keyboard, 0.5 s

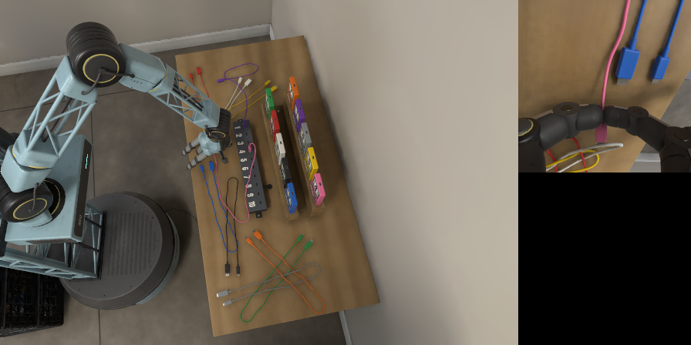R -191 1398 615, -19 98 6, -91 -15 -39, 0, tips 0 -14 157, 30 106 171, 0 7 160, -30 106 170. Base. Camera 1420, 0 94 35, 100 0 0

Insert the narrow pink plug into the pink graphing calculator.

> d1 r7 s1 k1 j2 index 0 -1 1 ring 0 1 -1
